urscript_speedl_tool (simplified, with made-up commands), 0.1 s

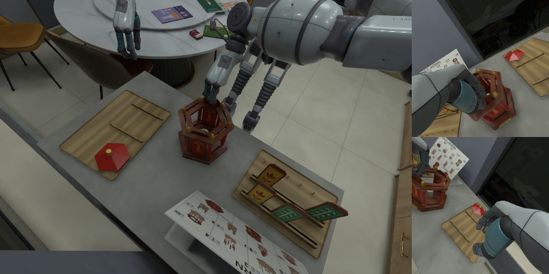R -237 452 664, 0 100 0, -19 0 -98, 38, tips 22 29 153, 34 87 155, 9 88 155. L 71 494 481, -2 100 -3, 40 4 91, 0, tips 22 -47 153, 34 -68 154, 11 -65 153. Base. Camera 704, 8 85 53, 100 -9 0

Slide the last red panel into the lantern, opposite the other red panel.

right: speedl(in_tool([0.000, 0.000, 0.000, 0.00, 0.00, 0.00]), a=5)
right: rq_move(174)
right: set_thumb([0.000, 0.000, 0.000])
right: set_index([0.000, 0.000, 0.000])
right: set_middle([0.000, 0.000, 0.000])
left: speedl(in_tool([0.007, 0.008, 0.012, 0.00, 0.00, 0.00]), a=5)
left: rq_move(255)
left: set_thumb([0.000, 0.000, 0.000])
left: set_index([0.000, 0.000, 0.000])
left: set_middle([0.000, 0.000, 0.000])
set_base([0.000, 0.000, 0.00])
